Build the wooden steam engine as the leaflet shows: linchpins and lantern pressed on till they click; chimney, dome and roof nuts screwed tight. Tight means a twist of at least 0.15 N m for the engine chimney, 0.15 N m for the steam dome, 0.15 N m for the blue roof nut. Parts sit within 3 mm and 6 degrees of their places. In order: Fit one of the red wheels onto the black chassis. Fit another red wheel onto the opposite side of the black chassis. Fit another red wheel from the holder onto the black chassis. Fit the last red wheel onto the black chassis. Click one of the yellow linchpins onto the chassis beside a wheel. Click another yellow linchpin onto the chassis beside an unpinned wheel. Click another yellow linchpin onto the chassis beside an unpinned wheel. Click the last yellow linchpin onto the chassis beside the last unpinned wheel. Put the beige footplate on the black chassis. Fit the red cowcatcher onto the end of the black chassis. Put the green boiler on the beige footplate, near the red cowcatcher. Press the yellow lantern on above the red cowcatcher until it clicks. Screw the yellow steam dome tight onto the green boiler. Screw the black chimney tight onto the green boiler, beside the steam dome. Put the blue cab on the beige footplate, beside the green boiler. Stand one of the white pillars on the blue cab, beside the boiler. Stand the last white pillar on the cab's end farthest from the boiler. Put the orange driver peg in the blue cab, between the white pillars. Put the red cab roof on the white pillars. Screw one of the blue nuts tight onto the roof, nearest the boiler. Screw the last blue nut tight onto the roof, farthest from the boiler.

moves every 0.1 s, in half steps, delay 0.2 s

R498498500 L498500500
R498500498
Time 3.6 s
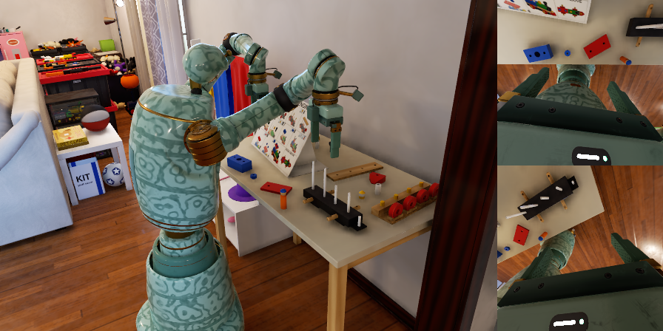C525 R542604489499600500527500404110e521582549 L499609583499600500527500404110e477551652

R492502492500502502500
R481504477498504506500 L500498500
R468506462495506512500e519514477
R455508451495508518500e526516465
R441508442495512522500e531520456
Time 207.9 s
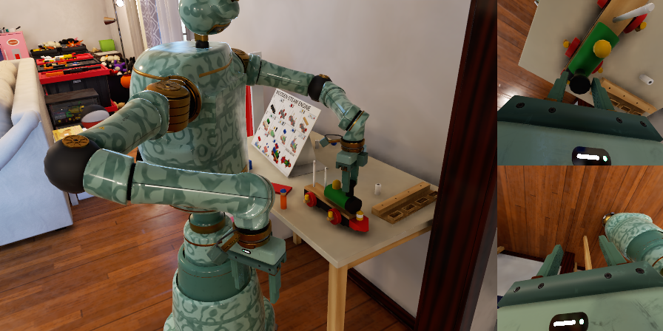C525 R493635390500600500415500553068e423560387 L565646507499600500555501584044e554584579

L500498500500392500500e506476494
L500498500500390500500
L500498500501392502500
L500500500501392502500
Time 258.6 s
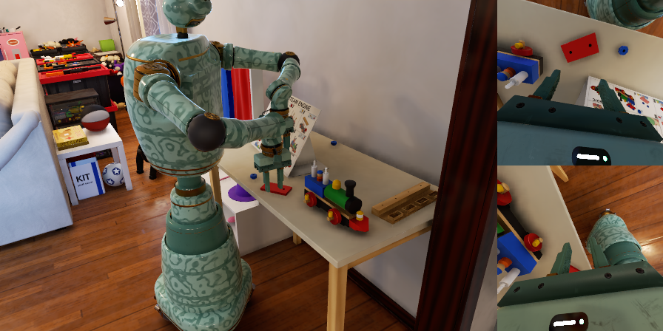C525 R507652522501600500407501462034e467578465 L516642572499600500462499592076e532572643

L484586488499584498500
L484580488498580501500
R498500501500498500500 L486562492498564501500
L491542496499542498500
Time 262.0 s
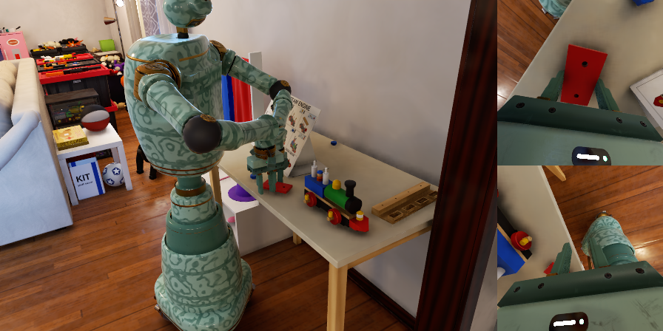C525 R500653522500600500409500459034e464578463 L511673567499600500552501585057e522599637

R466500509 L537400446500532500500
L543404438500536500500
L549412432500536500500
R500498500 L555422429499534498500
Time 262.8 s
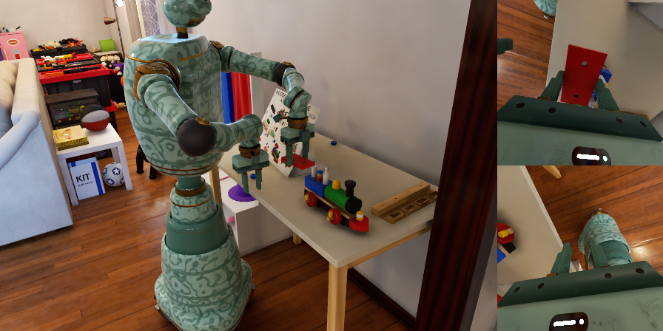C525 R491653525501600500409500459034e460579461 L531638542498600500585502553057e526578617

L526502490
L508502498
hold
hold
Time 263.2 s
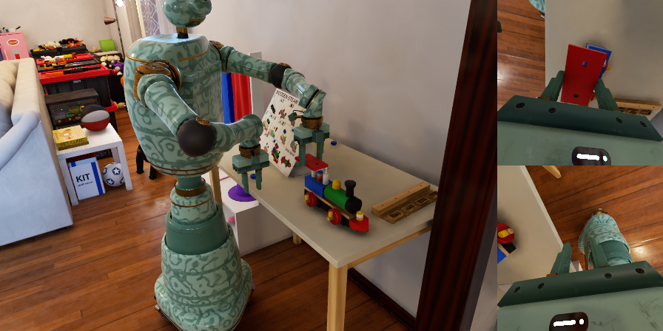C525 R491653525500600500409500459034e460579461 L539637537498600500589502545057e523577607

hold
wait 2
L520500512
L537502521499500498500
L537504521
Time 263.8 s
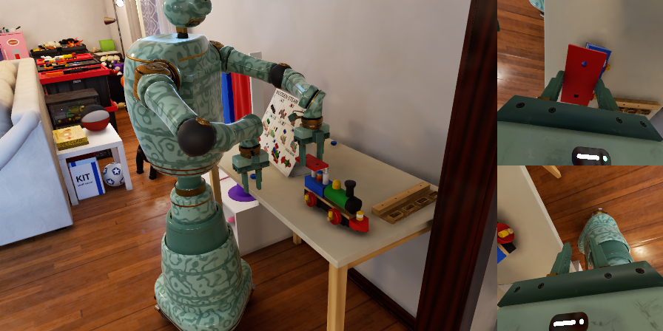C525 R491653525501600500409501459034e460579461 L540637537498600500589501546057e523577607

L529504516
L515508508
L504512503
L498514501
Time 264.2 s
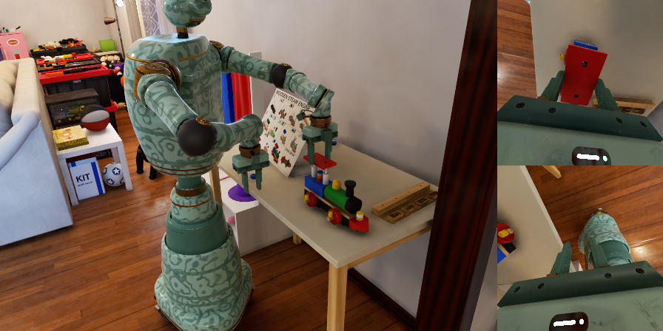C525 R491653525500600500409500459034e460579461 L548638541499600500589501546057e524577609

L498512501
L500506500
hold
hold
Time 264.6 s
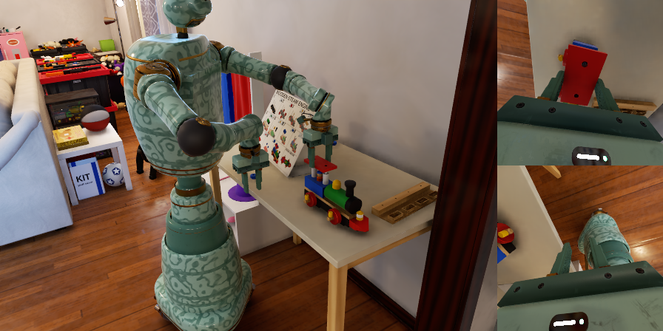C525 R491653525500600500409500459034e460579461 L548641541499600500589501546057e523579609

L498510501
L498520501
L498518501
L500512500
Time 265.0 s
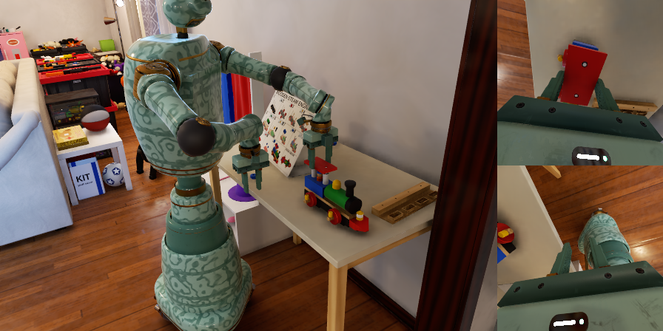C525 R491653525501600500409500459034e460579461 L548643541499600500589501546057e523580609

hold
L498500501500500500513
hold
hold
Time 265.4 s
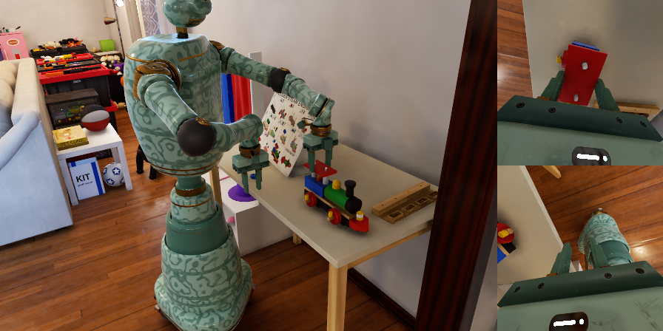C525 R491653525500600500409500459034e460579461 L548646541499600500589501546057e522581608

hold
hold
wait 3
R499504532500492500511 L500470500
R499508569500484500500 L503444505500496500476
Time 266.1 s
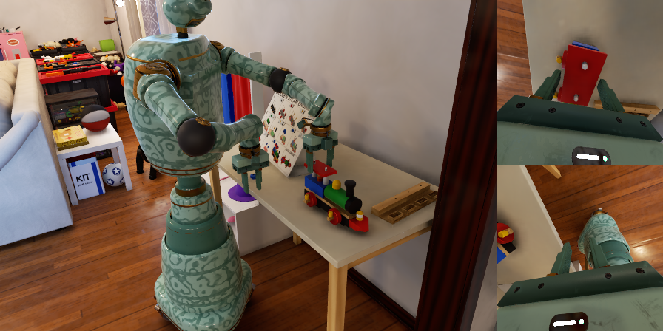C525 R491653525500600500409500459034e460579461 L548646541499600500589501546070e522581609

R498512601499476498500 L513442525500484500500
R499514619499470498500 L525456546503470501500
R499516628500468500500 L540474569504450503500
R498518631500468500500 L552490590503434505500
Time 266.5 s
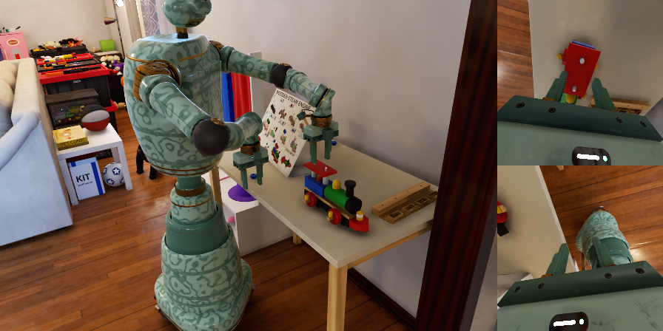C525 R490655538501600500414501449045e471583470 L549637543499600500586501551046e525577612

R498520631500468500500 L557504605503424505500
R497524629502468499500e541532621 L559514612503418505500e518492579
R497530625502470499500e526534618 L556520611503412505500
R499534615502472499500e514528613 L552522608503410505500
